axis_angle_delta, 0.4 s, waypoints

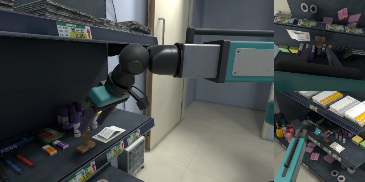R 746 -192 102, 43 -44 -79, 72 70 0, 62. Camera 707 312 331, -20 -95 -23, -98 21 1

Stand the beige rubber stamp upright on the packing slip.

position: 1.5 -1.4 -2.6; gripper: 5.9
